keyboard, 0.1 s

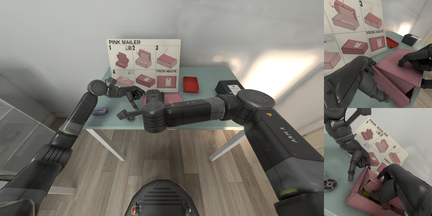R -48 395 348, -3 92 39, -7 -40 92, 25, tips 15 20 124, 15 76 125, 6 43 74, -10 40 66, -22 39 59. L -105 438 404, 65 70 -28, -39 0 -92, 68, tips 15 12 123, 16 -98 126, 6 -44 74, -10 -41 66, -21 -39 60. Base. Head 0 42. Camera 1270, 0 77 63, 100 0 0

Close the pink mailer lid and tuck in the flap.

R> k2 x12 L> x3 index 0 0 1
